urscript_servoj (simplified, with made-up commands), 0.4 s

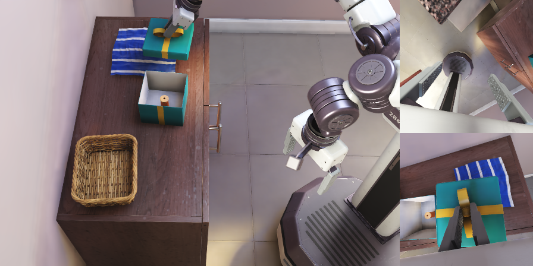R joints 0 116 -32 92 -33 6 -49, 418 -697 958, 42 -26 -87, -53 -85 0, 17. L joints 153 -7 -134 95 -27 58 -159, 443 -44 1130, 0 0 -100, 0 -100 0, 104. Torso joints 674. Camera 883 216 1975, -30 -45 -84, -84 54 1
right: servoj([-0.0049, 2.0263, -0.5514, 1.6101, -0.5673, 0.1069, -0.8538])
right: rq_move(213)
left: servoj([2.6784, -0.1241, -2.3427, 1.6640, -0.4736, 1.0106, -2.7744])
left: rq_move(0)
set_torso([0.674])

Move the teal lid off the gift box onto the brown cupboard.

right: servoj([0.0003, 2.0288, -0.5618, 1.6004, -0.5847, 0.0980, -0.8171])
right: rq_move(228)
